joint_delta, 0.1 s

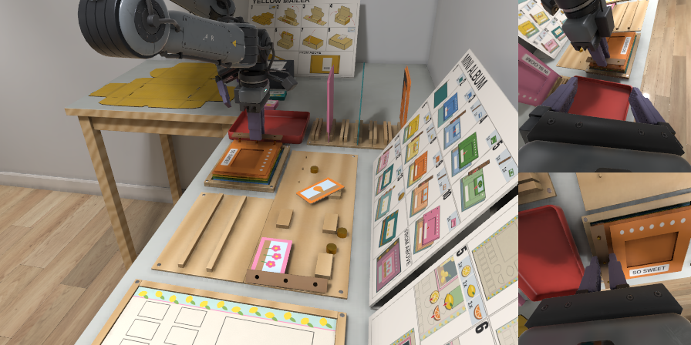R joints -7 8 -34 87 -12 -77 -94, 298 -75 52, -1 0 -100, -64 -77 1, 19. L joints 16 29 -48 70 -59 8 143, 325 57 107, -14 -82 -55, -82 41 -40, 94. Torso joints 773. Base. Camera -50 -876 463, 34 79 -52, 90 -43 -5

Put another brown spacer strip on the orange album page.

R500496499489521507480490 L501499500499500500500500 B500500500
